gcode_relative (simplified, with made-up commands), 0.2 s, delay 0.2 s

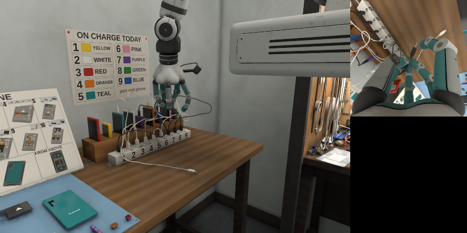R 515 -19 205, 15 -17 -97, -5 98 -18, 0, tips 0 -5 144, 48 -15 147, 6 6 143, -6 9 144, -10 -1 147. Base. Camera -32 560 354, 65 -72 -23, -74 -67 -1

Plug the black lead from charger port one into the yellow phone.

G91 G1 X10.0 Y26.2 Z11.2 A1.5 B-4.4 C-6.1 S0.0
